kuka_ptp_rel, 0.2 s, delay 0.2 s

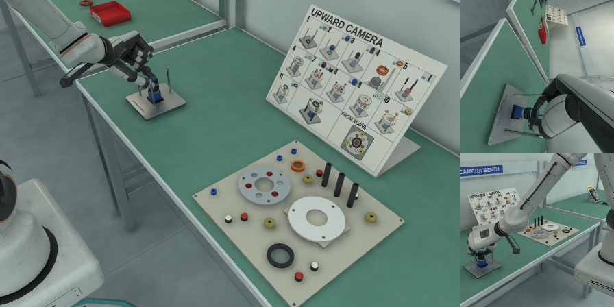R joints -43 21 121 -132 27 83, 587 357 79, 58 -30 -76, 51 86 5, 11, tips 21 43 176, 22 90 178, 9 62 93, -14 58 82, -30 58 74. Torso joints 503. Camera 101 -565 720, 48 56 -68, 76 -65 0

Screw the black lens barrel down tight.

PTP_REL {A1 -1.11, A2 0.77, A3 -1.02, A4 5.69, A5 2.31, A6 -4.11}
GRIP(0.0)
SET_middle({middle_x 0.0, middle_y 1.2, middle_z -0.7})
SET_ring({ring_x 0.2, ring_y 1.1, ring_z -0.5})
